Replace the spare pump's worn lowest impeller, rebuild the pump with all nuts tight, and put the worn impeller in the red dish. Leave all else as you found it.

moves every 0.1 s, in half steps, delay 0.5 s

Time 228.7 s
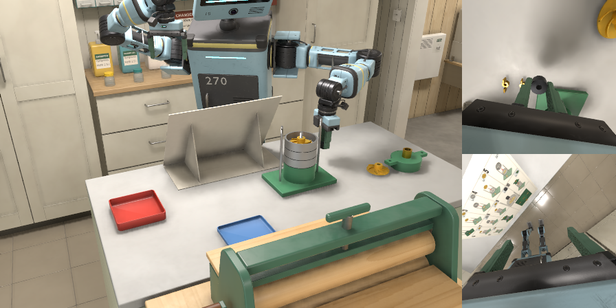C527 R443599645500600500402500518110e386580681 L586680622500600500525500403029e636616680

hold
hold
hold
L500504500
L500510500
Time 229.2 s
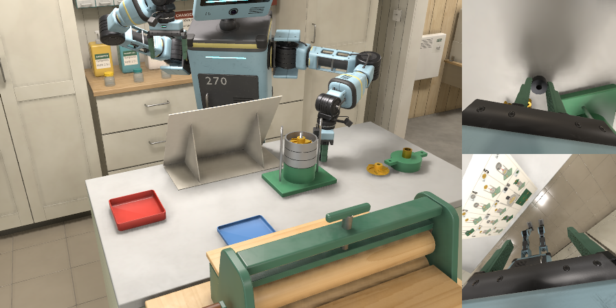C527 R443599645500600500402499518110e386580681 L587692622500600500493500400029e635619679

L500514500
L500514500
hold
hold
L500504500500500500516
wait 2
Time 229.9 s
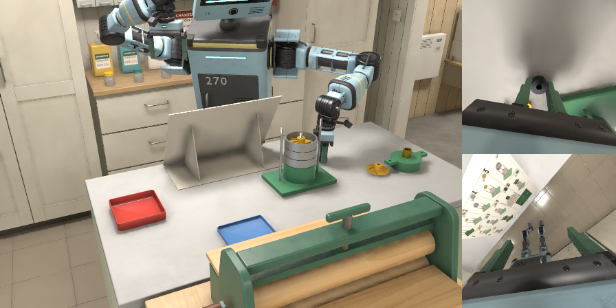C527 R443599645499600500402499518110e386580681 L587694622500600500493500400029e635619679

hold
L500494500
L500470500499506497500
L501442498498516493523
L499418496497530489500
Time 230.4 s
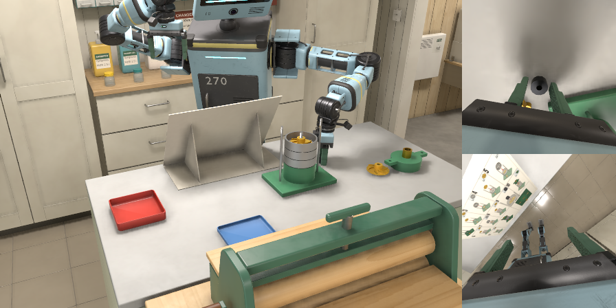C527 R443599645500600500402499518110e386580681 L587695622500600500493500400045e635619679

L498400493497544484500
L493394487495552484500e492472485
L489394480495554484500e489468480
L484396472493552483500
L476400463490552484500
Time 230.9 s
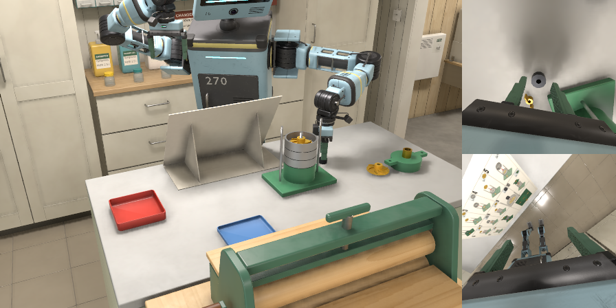C527 R443599645499600500402499518110e386580681 L587686622503600499485499401056e635618680

L466408454490552486500
L460414446487550488500
L451424436485552489500
L445434428484552491500e463470457
L440452423484550491500e461470458
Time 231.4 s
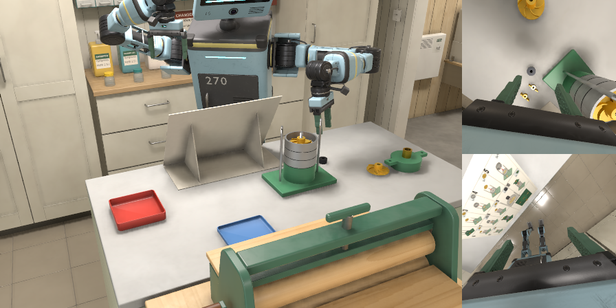C527 R443599645499600500402499518110e386579681 L584658617515598488440499420068e633611676

L438476424483548493500
L447516435485546495500
L459552450484544497500
L476570469484542499500
L489570488485536502500
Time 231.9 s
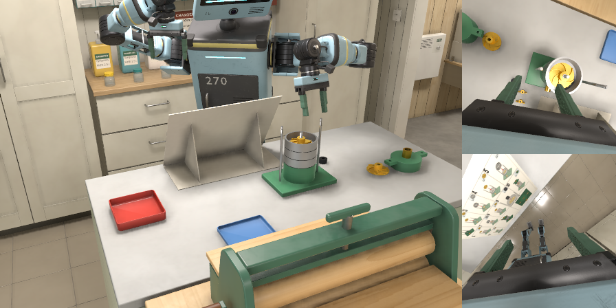C527 R443599645499600500402499518110e386580681 L571637600514594468409499458068e624604664

L497546497491520501500
L500518500497506501500
hold
hold
L497514501
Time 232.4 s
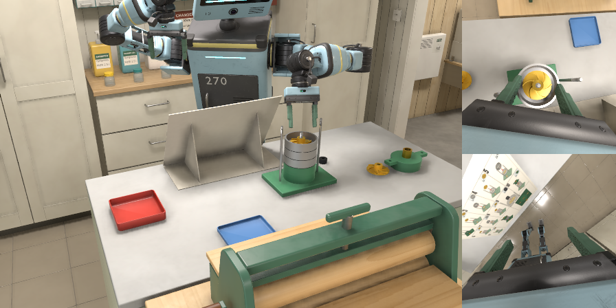C527 R443599645500600500402499518110e386580681 L560645586501588452400500498068e620606658

L497526503
L497528503
L499520502
L500514500
L500506500500500500524
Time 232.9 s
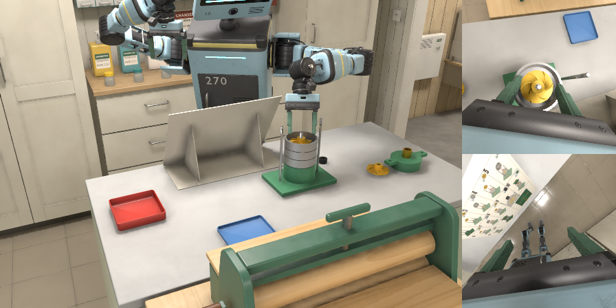C527 R443599645500600500402500518110e386579681 L559650586498587450400500504068e622609660

hold
L500496500
hold
hold
L500496500
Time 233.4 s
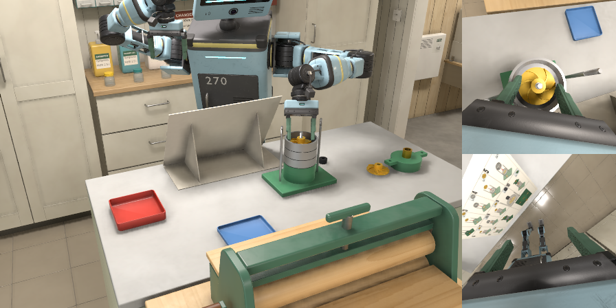C527 R443599645500600500402500518110e386579681 L559655586498587450400500504068e622611660

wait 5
L499472502
L499446502
L497418501e494466498
L499404502e492460498
L513396500498496499500e494462500
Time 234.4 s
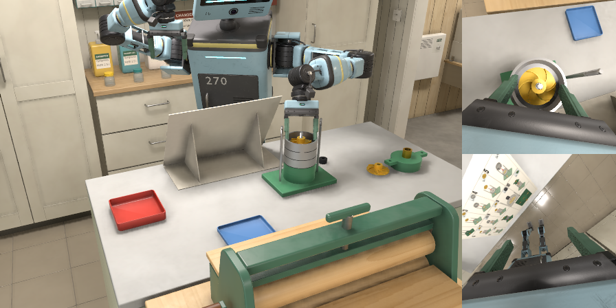C527 R443599645499600500402499518110e386579681 L559655586498587450400500504082e622611660

L530404497500490500500e500468506
L559426491497488501500
L585456489498488499500
L602486488498488499500
L607506487500486500500
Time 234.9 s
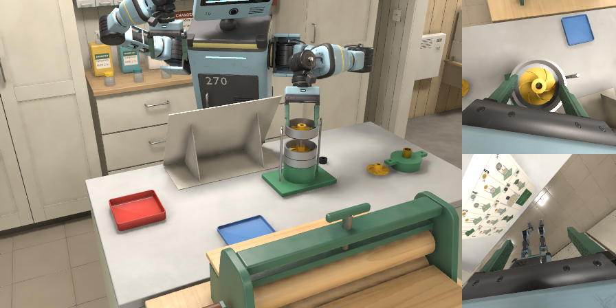C527 R443599645499600500402499518110e386580681 L559640586498587450400500504082e621605660

L605522487500486500500
L600528487498488499500
L598536489498488499500e525512535
L600538489498486499500
L596540488498486499500
